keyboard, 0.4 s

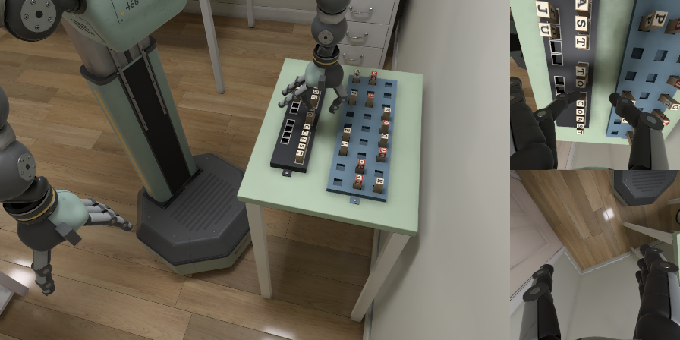R -326 571 264, 0 100 0, 60 0 80, 126, tips 0 -75 145, 23 74 147, 0 74 147, -23 74 147. L 124 725 727, -1 100 0, 97 1 -26, 43, tips 0 31 145, 23 -102 130, 0 -29 146, -23 -101 131. Base. Camera 803, -6 81 59, 100 7 0

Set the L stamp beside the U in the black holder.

L> d36 f5 s66 e1
